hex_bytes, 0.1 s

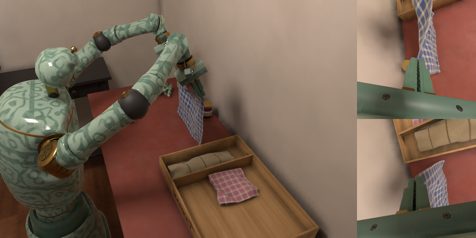R 83 600 967, 44 90 -7, -86 39 -33, 2. L -8 600 1198, 46 79 -40, -87 50 -1, 2. Base. Camera 906, 0 60 80, 100 1 0

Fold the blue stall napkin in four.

800800800800800800F94800800800800800800F93800800800
